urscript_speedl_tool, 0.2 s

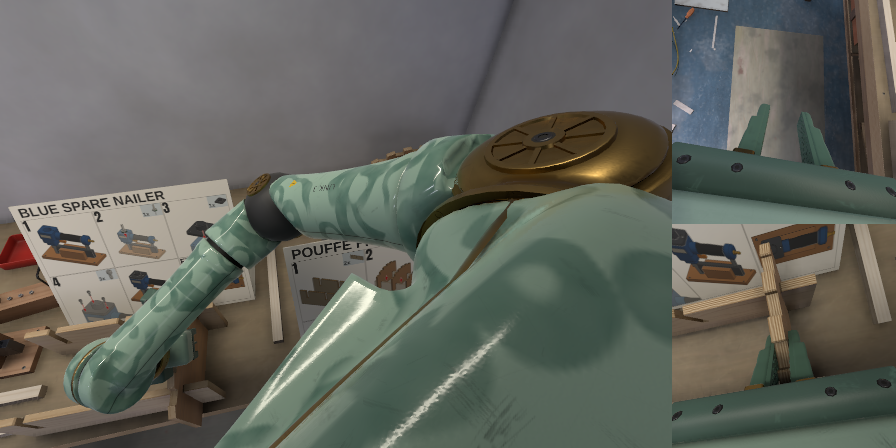R -301 597 195, -9 87 48, 98 1 18, 12. L -523 552 -236, -58 82 0, 0 0 100, 33. Base. Head -54 52. Camera 723, -1 79 61, 100 2 0

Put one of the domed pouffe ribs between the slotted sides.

speedl(in_tool([0.001, -0.003, 0.004, 0.00, 0.00, 0.00]), a=5) # right
rq_move(255) # right
speedl(in_tool([0.000, 0.000, 0.000, 0.00, 0.00, 0.00]), a=5) # left
rq_move(178) # left
set_base([0.000, 0.000, 0.00])
set_head([0.00, 0.00])
